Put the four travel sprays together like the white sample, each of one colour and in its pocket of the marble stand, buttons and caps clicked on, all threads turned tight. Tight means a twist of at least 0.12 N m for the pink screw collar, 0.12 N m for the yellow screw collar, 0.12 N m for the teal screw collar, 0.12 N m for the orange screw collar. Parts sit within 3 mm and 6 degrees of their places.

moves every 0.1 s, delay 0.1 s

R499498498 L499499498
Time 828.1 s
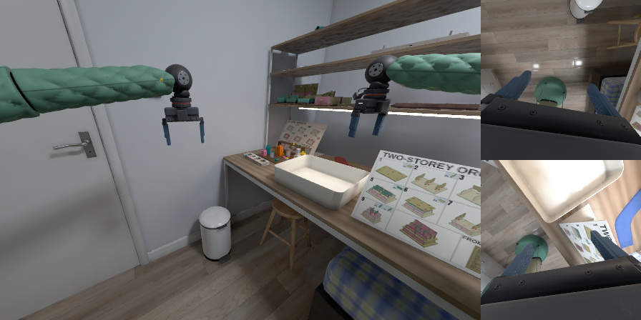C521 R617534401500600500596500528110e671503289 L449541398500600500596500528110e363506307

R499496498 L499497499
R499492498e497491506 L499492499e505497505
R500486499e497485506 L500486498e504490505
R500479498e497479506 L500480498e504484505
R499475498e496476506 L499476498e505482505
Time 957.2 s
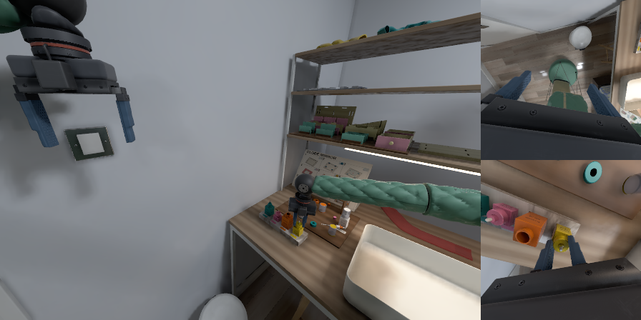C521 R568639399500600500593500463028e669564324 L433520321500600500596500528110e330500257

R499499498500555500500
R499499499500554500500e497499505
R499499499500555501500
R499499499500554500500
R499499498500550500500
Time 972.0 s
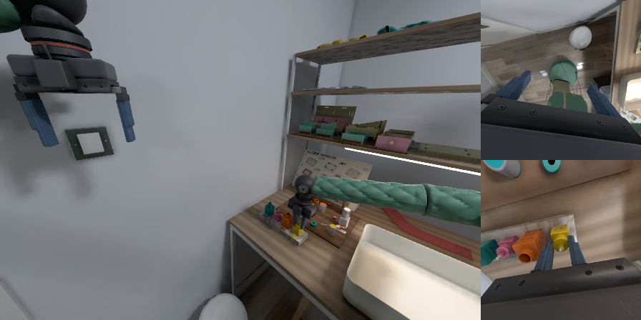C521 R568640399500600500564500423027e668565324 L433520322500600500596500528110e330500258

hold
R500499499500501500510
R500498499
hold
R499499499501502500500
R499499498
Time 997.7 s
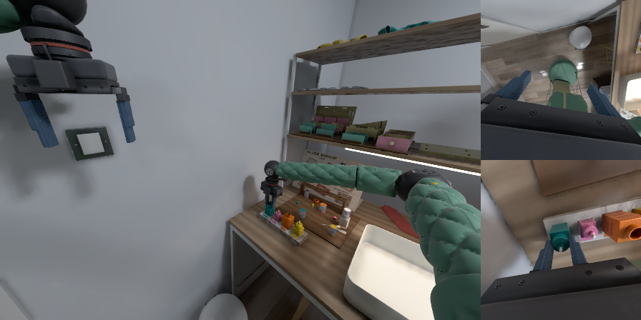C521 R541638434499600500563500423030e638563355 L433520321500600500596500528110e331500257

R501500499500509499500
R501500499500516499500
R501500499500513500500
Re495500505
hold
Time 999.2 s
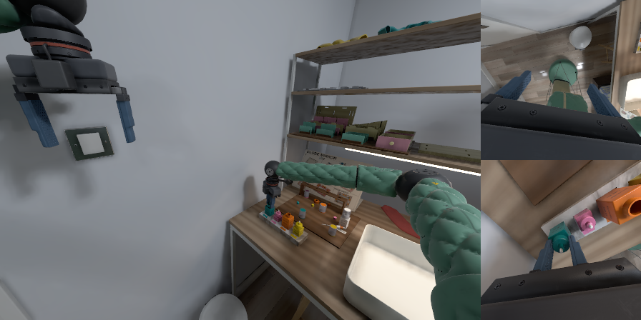C521 R541638434499600500531500405030e639563355 L433520321500600500596500528110e331500257

hold
hold
R500498499500501499510
R500498499500500499500
hold
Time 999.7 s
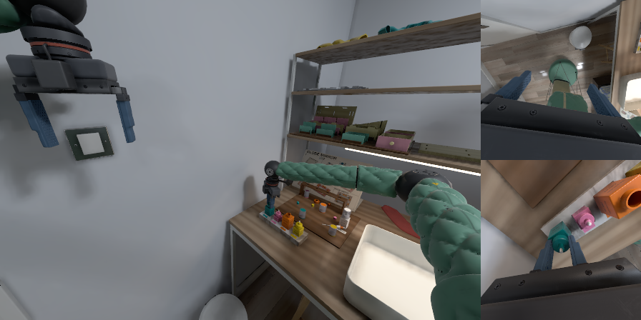C521 R541638434500600500524500403038e639563355 L433520321500600500596500528110e331500257

R499499498500502500500
hold
R499499499
Re494499505
hold
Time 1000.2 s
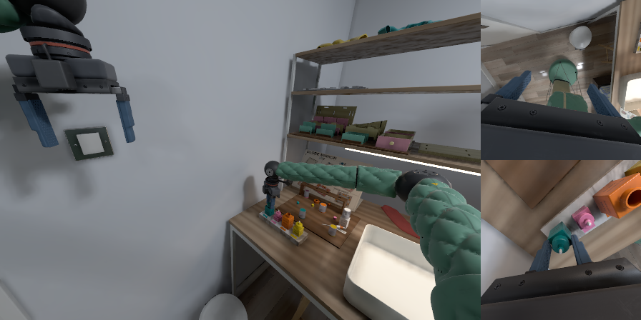C521 R541638434500600500523500403039e639563355 L433520321500600500596500528110e331500257

hold
R512496501
R524493503500498500500
R533489501500490500500
R532486496500481501500
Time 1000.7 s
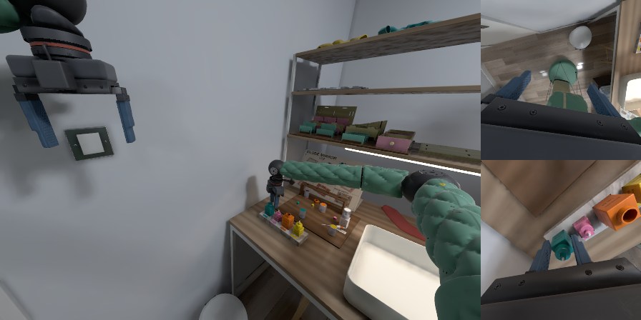C521 R547637435500600500525500403039e642563352 L434520321500600500596500528110e331500257

R534490492499472501500e518498484
R533496489499467501477e517500485
R532501488499465501500e516501484
R533503487499464501500
R533502488498464501500
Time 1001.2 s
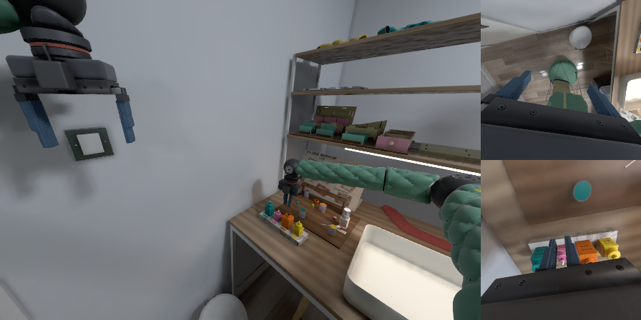C521 R565635431498600498573500431016e653561343 L433520321500600500596500528110e330499257

R533501488498465501500
R533502487498465501500
R534503487498464500500e513502486
R533502488499464500500e511500488
R533502488499464500500e510501487
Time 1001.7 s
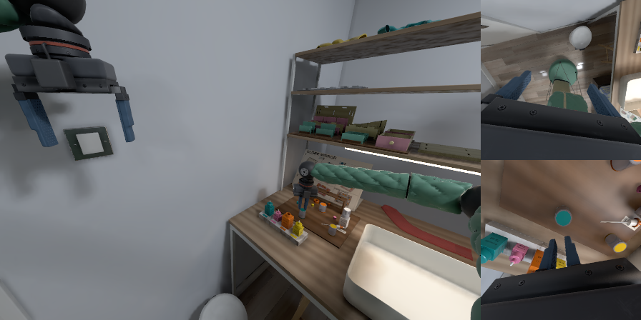C521 R583637425499600494599500490016e662563332 L433520321500600500596500528110e330500257

R535503487498464499500e510502487
R534502488498464499500e509502488
R534502488498464499500e509501487
R534502488499464499500
R533502489499465499500
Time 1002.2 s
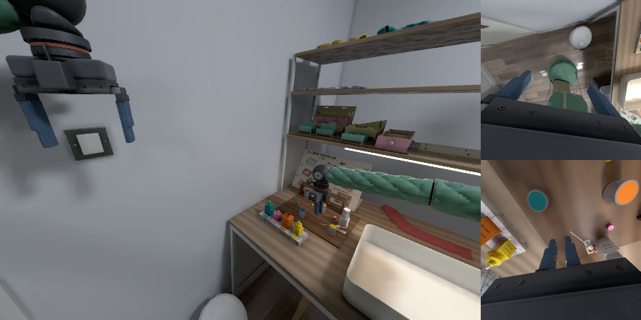C521 R602639419505600492585500553016e670564322 L433520321500600500596500528110e330500257

R534503489499465498500
R531504490499468498500
R527506491499472498500
R516512494500482499500
R505515497500493500500
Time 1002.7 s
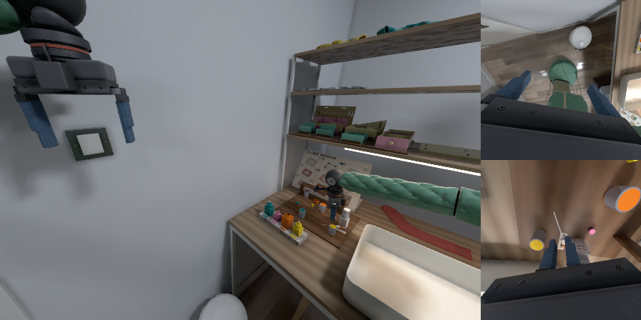C521 R618643415511599495542500591016e676565311 L433520321500600500596500528110e330500257

R500510499
R500503500
hold
R499498498
R499498498
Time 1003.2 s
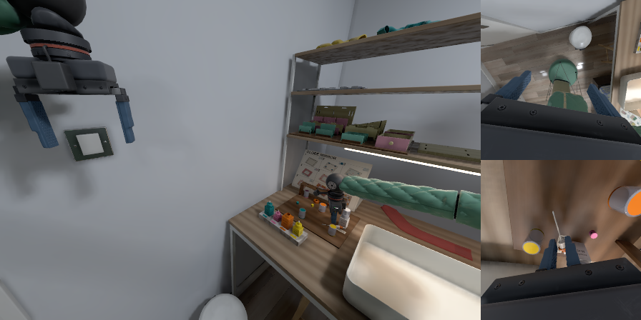C521 R619647414511599495540500592016e676566311 L433520321500600500596500528110e330500257

hold
R499500499500499500500
R499507498
R498514498500498499500
R498517498
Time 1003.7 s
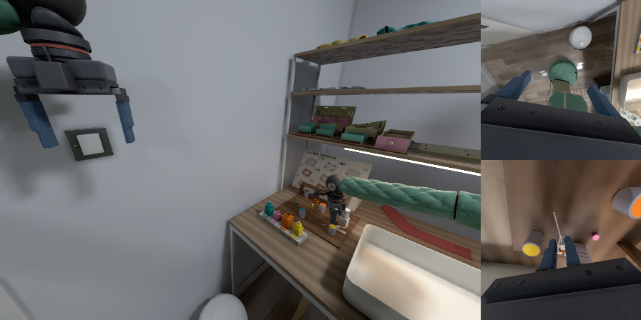C521 R618650414511599495539501592016e676566311 L433520321500600500596500528110e330500257

R499515499
R500509499
hold
R499498499
R499498498500500500483
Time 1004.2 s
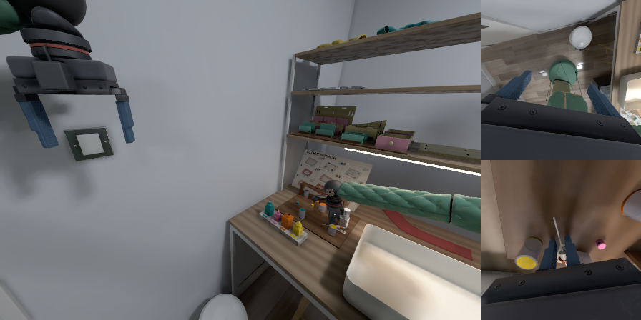C521 R618655414512599495538500593016e676567312 L433520321500600500596500528110e330500257

hold
hold
hold
hold
hold
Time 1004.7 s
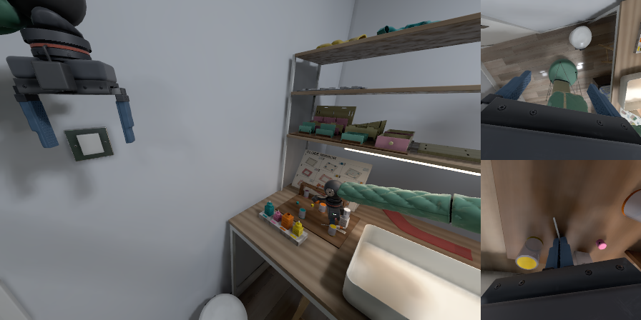C521 R618656414512599495538501593001e676567312 L433520321500600500596500528110e330500257

R499485499e499496503
R498474500501498501500e500492502
R489474501501487502500e497496504
R479483503501476503500e495499509
R473492504501469504500
R471498505500466505500
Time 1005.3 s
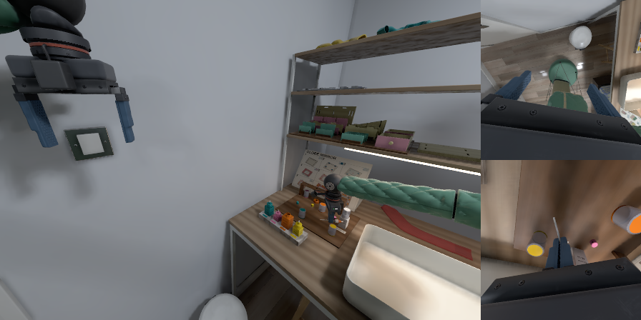C521 R614647415510600498520500598001e676565312 L433520321500600500596500528110e330500258

R470502504500466505500
R473503503500469505500
R479508502499476504500
R487513501499485502500
R494514499500493501500
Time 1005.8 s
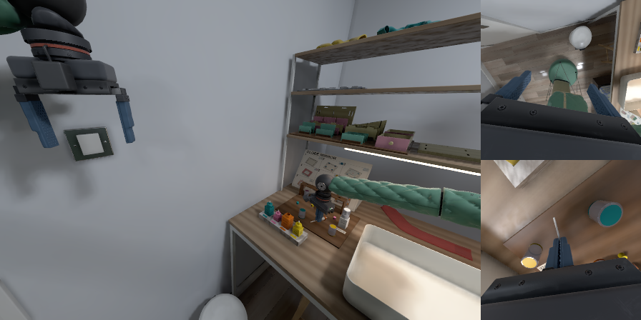C521 R600649417502600500465500594001e673566317 L433520321500600500596500528110e330500257

R498511499
R500505499e496499507
R499500499500500500500
R499498499
hold
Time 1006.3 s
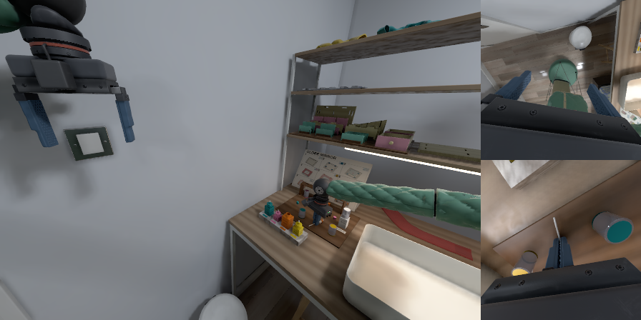C521 R598654417501600500459500591001e672566319 L433520321500600500596500528110e330500257

R500498499500500500510
hold
hold
hold
hold
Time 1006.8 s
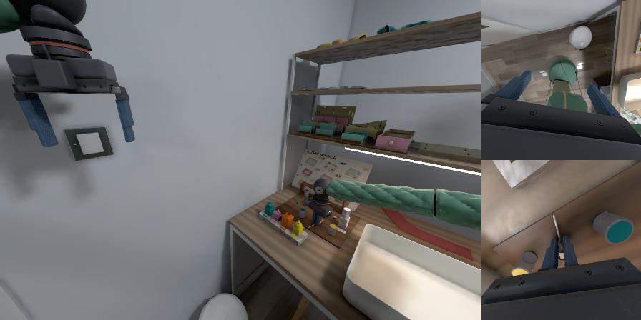C521 R599654417500600500459500591011e672566319 L433520321500600500596500528110e330500257

hold
R499488499
R501478500500500501500
R509471503498500505500
R519472506496500509512
R525481510495501511500
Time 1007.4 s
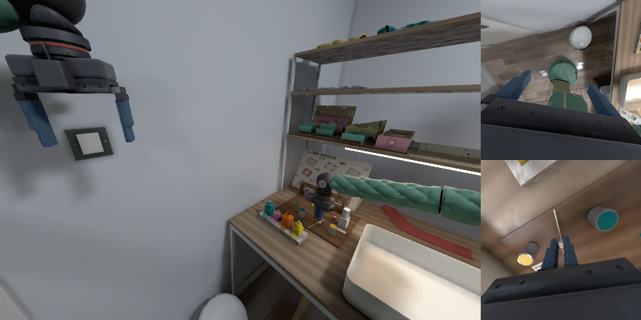C521 R601645419495600498459500591011e673565317 L433520321500600500596500528110e330500257

R523494509495500511500
R514505506497500507500
R504510501
R500507499
R499502499
